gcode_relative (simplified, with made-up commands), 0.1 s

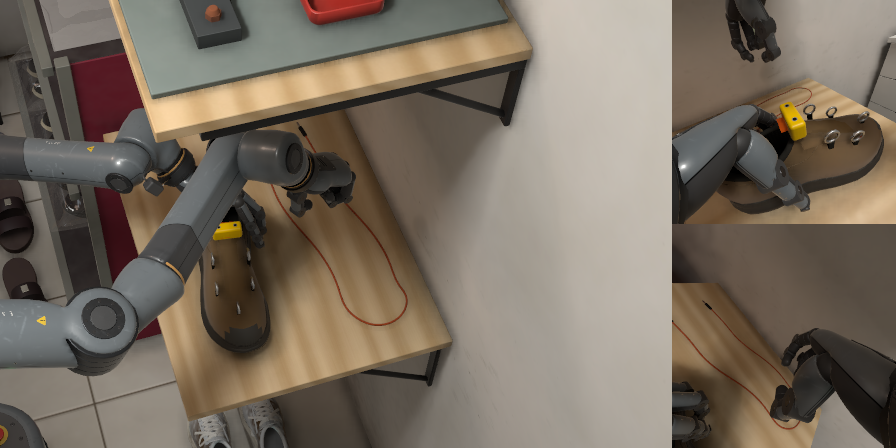R 752 -33 162, -1 -2 -100, 96 28 -2, 17, tips 17 23 107, 26 69 109, 6 44 75, -13 40 66. L 607 9 66, -6 -41 -91, -99 16 -1, 96, tips 17 11 123, 29 -104 124, 6 -105 125, -18 -104 121. Camera 323 -1005 1558, 25 53 -81, 93 -36 5

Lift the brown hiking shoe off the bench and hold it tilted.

T1 G91 G1 X0.0 Y0.0 Z0.0 A0.0 B0.0 C0.0 S16.6
T2 G91 G1 X0.0 Y0.0 Z0.0 A0.0 B0.0 C0.0 S92.2
T2 M100 (thumb) 0.1 -2.5 0.4
T2 M100 (index) -0.7 3.1 0.1
T2 M100 (middle) 0.0 2.2 0.0
T2 M100 (ring) 0.2 2.5 0.1
